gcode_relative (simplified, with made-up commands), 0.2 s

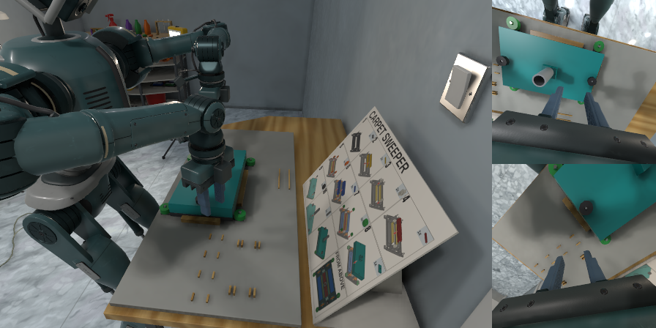R 422 -201 127, 1 1 -100, 44 90 1, 38. L 373 72 178, 1 0 -100, 0 100 0, 40. Base. Camera 553 -662 543, -10 83 -55, 99 12 0

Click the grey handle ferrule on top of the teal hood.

T2 G91 G1 X-0.6 Y45.7 Z4.9 A-0.2 B-0.2 C0.0 S40.4
